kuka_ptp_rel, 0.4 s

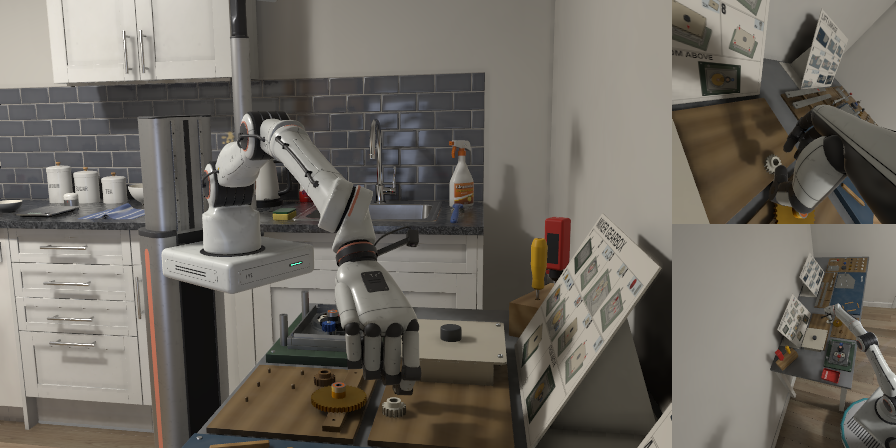R joints 24 62 48 -16 39 -1, 853 -342 48, -1 0 -100, 87 -49 -1, 15, tips 24 41 155, 25 92 156, 9 62 105, -14 57 94, -31 56 85. Torso joints 554. Base. Camera 1460 -1108 471, -67 72 -17, 74 68 -2

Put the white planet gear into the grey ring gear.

PTP_REL {A1 -0.22, A2 2.15, A3 -0.21, A4 0.02, A5 -2.23, A6 1.39}
GRIP(14.9)
